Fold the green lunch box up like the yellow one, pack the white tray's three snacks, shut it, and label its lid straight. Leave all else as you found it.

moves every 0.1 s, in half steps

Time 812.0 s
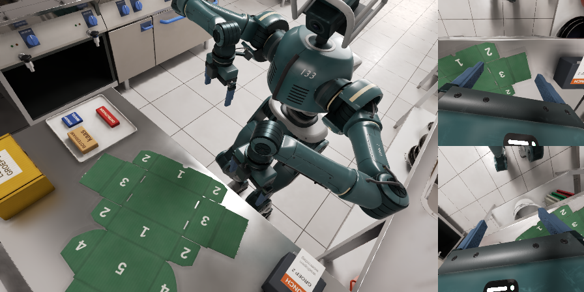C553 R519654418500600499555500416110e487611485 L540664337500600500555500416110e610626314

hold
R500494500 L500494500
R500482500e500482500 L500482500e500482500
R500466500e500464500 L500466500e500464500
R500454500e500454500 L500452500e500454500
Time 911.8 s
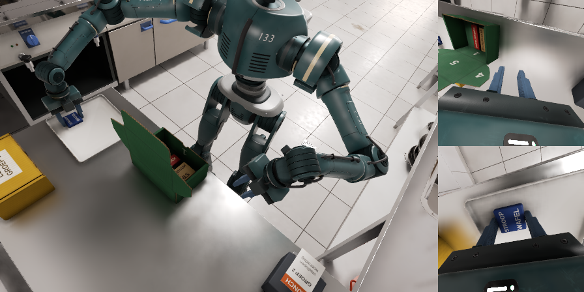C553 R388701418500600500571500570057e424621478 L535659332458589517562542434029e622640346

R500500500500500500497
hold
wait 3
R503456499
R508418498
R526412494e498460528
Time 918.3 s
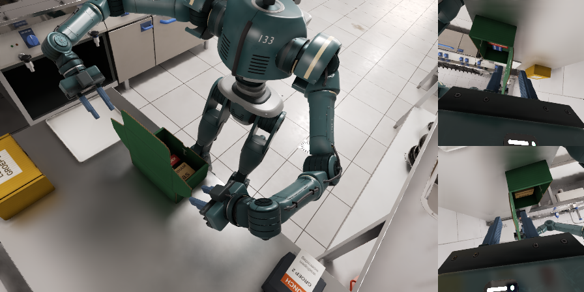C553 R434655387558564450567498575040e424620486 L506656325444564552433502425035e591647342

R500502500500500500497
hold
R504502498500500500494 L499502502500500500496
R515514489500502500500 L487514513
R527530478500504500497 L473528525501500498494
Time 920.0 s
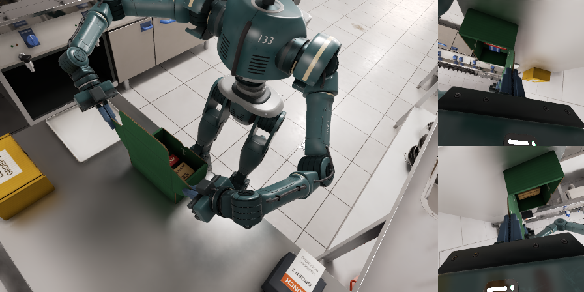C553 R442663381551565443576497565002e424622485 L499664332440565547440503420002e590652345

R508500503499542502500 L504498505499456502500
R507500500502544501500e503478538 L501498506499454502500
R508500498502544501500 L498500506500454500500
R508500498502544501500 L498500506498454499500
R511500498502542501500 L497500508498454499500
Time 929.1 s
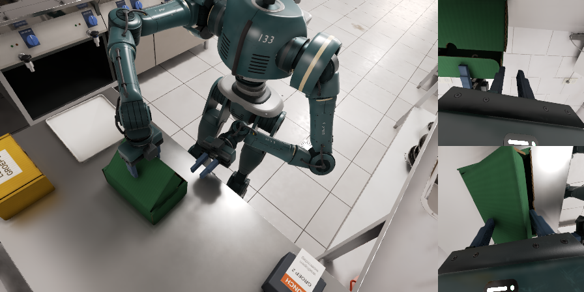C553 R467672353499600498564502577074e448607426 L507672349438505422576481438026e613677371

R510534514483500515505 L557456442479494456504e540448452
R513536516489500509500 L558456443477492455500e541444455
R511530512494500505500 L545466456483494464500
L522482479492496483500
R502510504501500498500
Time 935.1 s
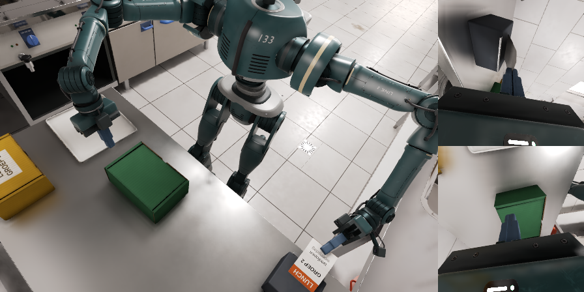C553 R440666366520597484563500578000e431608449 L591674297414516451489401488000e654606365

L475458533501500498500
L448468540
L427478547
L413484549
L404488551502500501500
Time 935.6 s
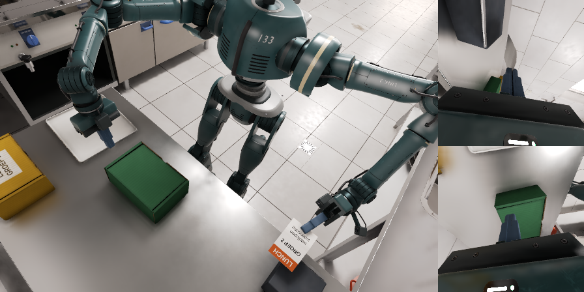C553 R440666366520597484563500578000e431608449 L574667309414517451488402487000e653597367

L402488551
L402488551500498500500
L402488551
L402490554
L403490553
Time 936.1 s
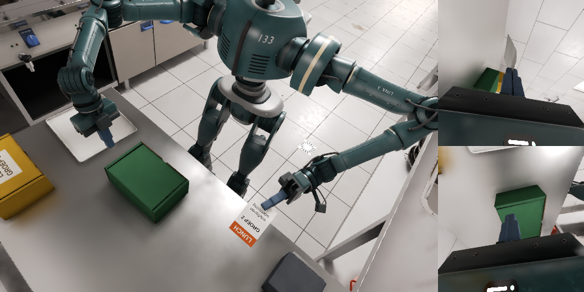C553 R440666366520597484563500578000e431608449 L548664323415517450489402487000e654609365

L403492550500500500500
L403492550500498500500
L403494550
L402500551
L401502553501500498500e417606472
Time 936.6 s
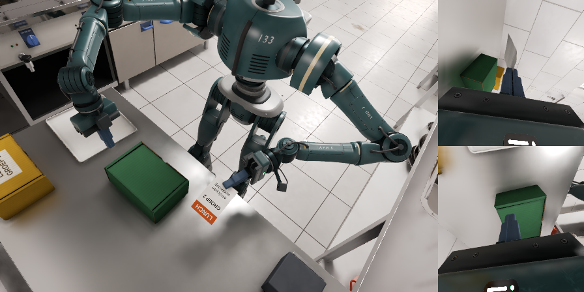C553 R440666366520597484563500578000e431608449 L522662337415517449489402486000e645639360

L401502556
L402502554499500497500
L403502553
L403500553
L402500554500498500500
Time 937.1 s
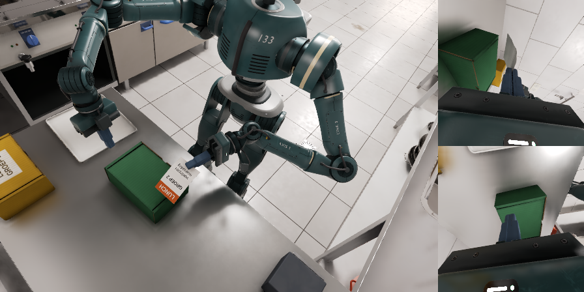C553 R440666366520597484563500578000e431608449 L496662351416518449488402486000e616663357

L401502553e377550513
L401500553
L410500550
L444500532
L480500511
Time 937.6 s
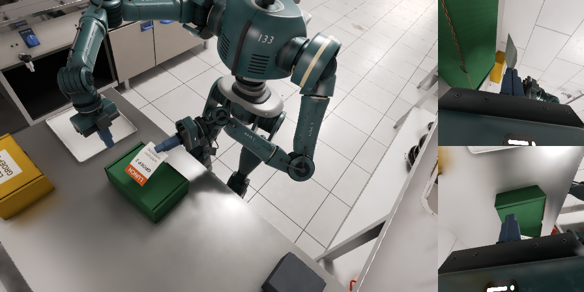C553 R440666366520597484563500578000e431608449 L475662362416518448488402486000e588672362

hold
hold
hold
hold
R522506479502502504500 L495528494501498498500
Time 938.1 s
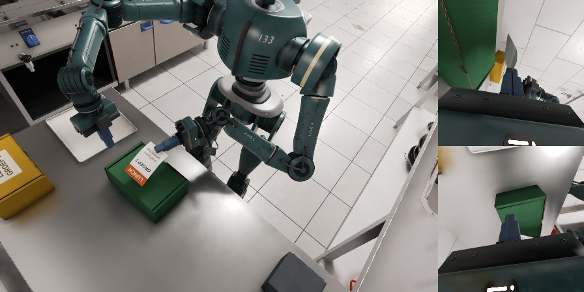C553 R440666365520597484563500578000e431608449 L475662361416518448488402486000e588672362

R542510456505502506500 L491554489
R555514445507502507500 L496564492500498500500
R552514446506502509500 L503558499
R552514449506502509500 L504546508
R548514451506502509500e550498437 L506534509
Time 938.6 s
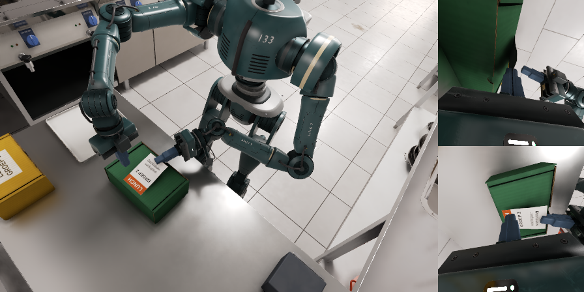C553 R454669351512599490564500576000e441609433 L474677361417518447488402486000e591676366

R539530461 L504518505
R528542473
R517550485 L500500500
R513544487
R509536494
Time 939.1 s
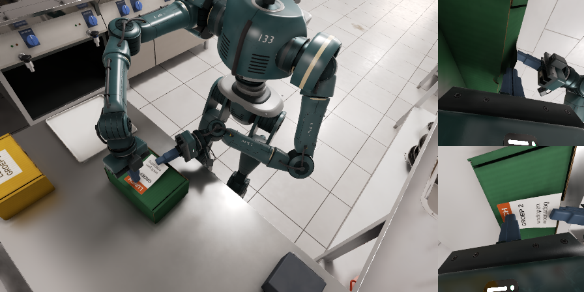C553 R460680345511599491565500576000e448614425 L475678361417518447488402486000e591677367

R504526498
R500514500
hold
hold
L500496500500500500514
L500492500
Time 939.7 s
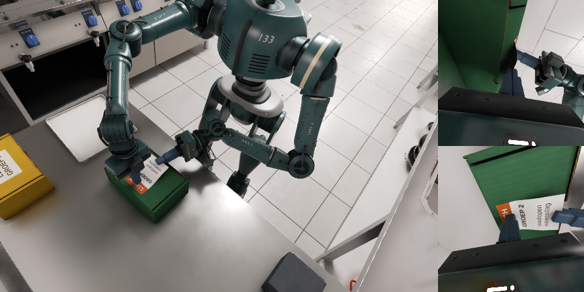C553 R461681345510599490565501576000e448615424 L475678361417518447488402486004e591677367

L500492500
hold
hold
hold
hold
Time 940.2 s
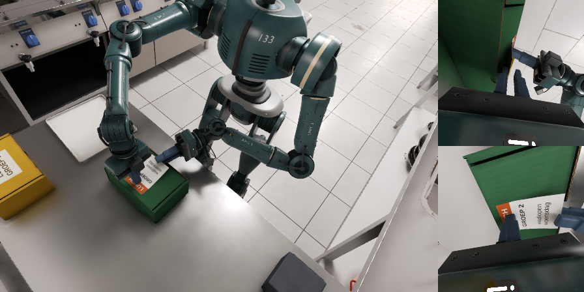C553 R461681345510599490565501576000e449615424 L475677362417518447488402486014e591677367

L502500501
L518498510e512498496
L535496517500500500503
L548490508
R500510500 L552484495501500498511
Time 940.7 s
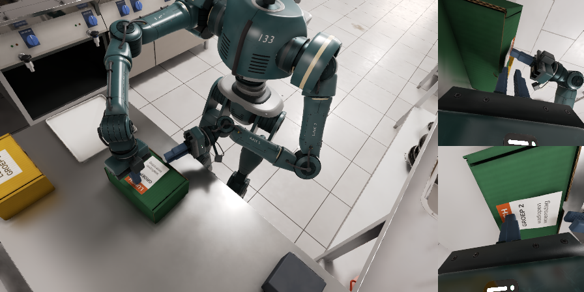C553 R461681345510599490565501576000e449615424 L483675364417518447488402486014e597676366

R500498500 L557476476
R502484504 L562472460500500500521
R521482526 L563470444
R540492547 L561470433500500500526
R530512538e480488522 L555472424e571436467
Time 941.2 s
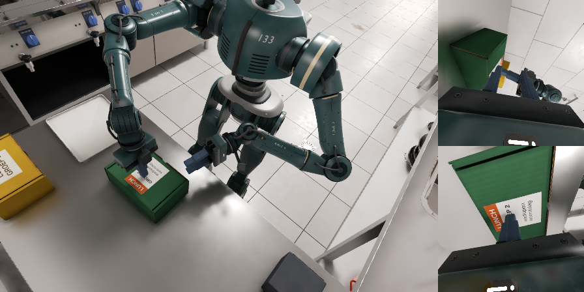C553 R466679352510599490565501576000e444613428 L499668351417519447487402485043e615666359

R510524514 L551476416502498501520e565432472
R502520501 L548480409e562434480
R500506500 L546482408499500502514e558436486
R500494500 L546484408
R504482505 L543486416
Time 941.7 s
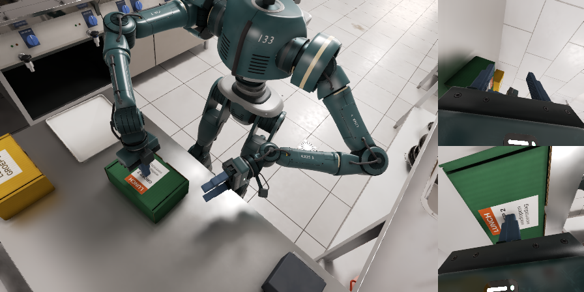C553 R466681352510599491565500576000e444613429 L512663327417518447488402485070e631649354

R524480529 L527488446
R541492550
R532512539
R513526513
R502522501
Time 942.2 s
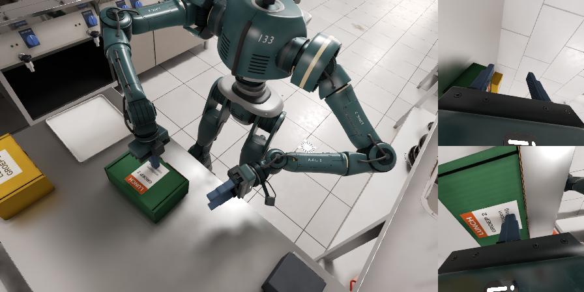C553 R473682360510599490565501576000e440612433 L514662322417518447488402485070e634645354

hold
hold
R495470507501500498510e497478505 L500502500500500500520
R489438512501500498519e490458518
R481430524500500500500e484460528
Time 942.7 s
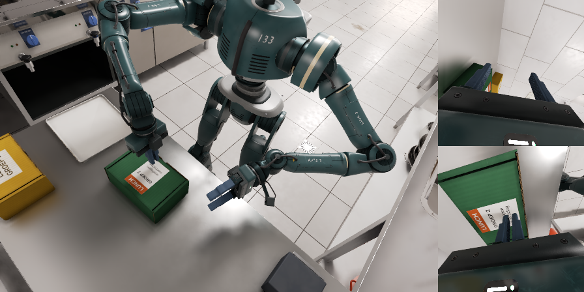C553 R471674361511599491565500576011e439607435 L514662323417518447488402485086e634645355

R477444537500498500529 L500498500
R471452543
R468458543500500500527
R464462548
R461462553502500501522
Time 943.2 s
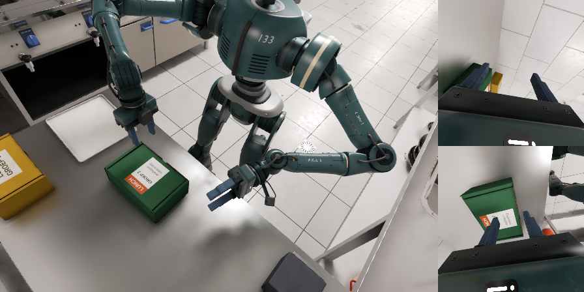C553 R463662374511599490565500576055e432602448 L514662322417518447488402485090e634645354

R451466561e476482566
R443470565500500500517e476486578
R440474570500500500500e478494582
R436474572502500501517e482498582
R435474574e487500583
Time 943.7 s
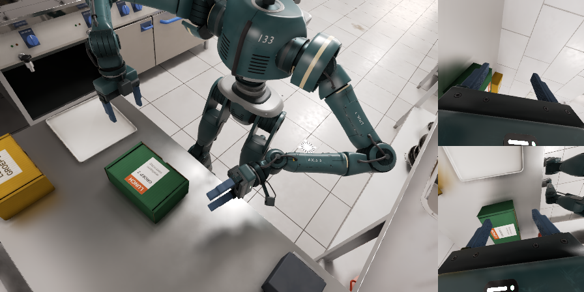C553 R447654392510599491565500576090e426599468 L514662322417518447488402486090e634645354

R440476570e491504576
R463486543e496502548
R487496515
hold
R499500497500500500500
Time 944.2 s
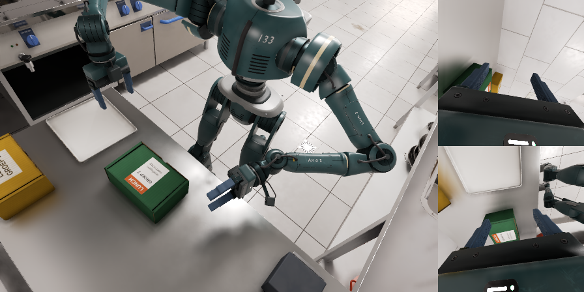C553 R441652400511599491565500576090e425599479 L514662322417518447488402485090e634645354

hold
hold
hold
hold
hold
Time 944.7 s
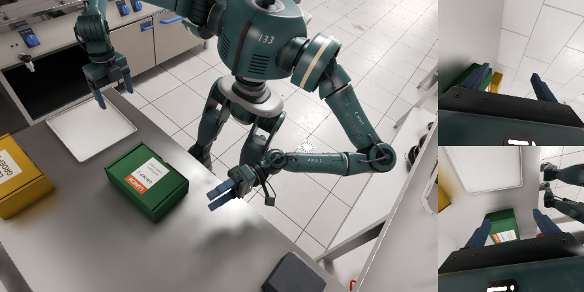C553 R441651399511599491565500576090e425599479 L514662322417518447488402485090e634645354

hold
hold
hold
hold
hold
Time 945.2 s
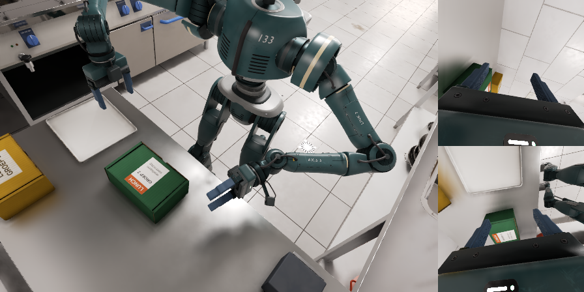C553 R441652399511599491565500576090e425599479 L514662322417518447488402485090e634645354

done
